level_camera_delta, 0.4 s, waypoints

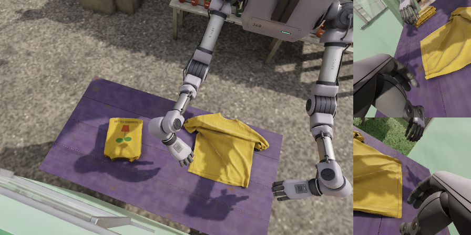R 47 1015 268, 8 99 -6, 77 -10 -63, 36, tips 15 21 125, 23 73 125, 5 73 125, -13 73 122, -34 73 109. L 472 1014 120, -10 99 -1, 99 10 1, 37, tips 15 -21 124, 23 -73 125, 5 -73 125, -13 -72 121, -34 -73 109. Base. Camera 1138, 1 91 41, 100 -1 0

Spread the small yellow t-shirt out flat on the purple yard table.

R499501504500500500499t500500500i500501500m500501500r500501500l500500500 L499502504500500500500t500500500i501500500m500500500r499500500l500500500 B498498500
